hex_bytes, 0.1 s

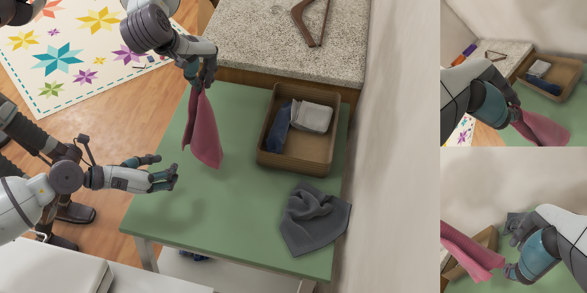R -158 912 718, 57 41 71, 78 1 -62, 36, tips 22 30 153, 30 87 154, 6 87 155. L -52 728 837, 4 100 4, -69 6 -73, 0, tips 20 -49 152, 30 -69 155, 6 -67 153. Camera 1079, 0 76 65, 100 1 0

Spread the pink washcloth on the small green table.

8087E783A80E80E7FDBF78008008008007EF8008007EC7FA800800800800800800FFF800800800800800800800800800
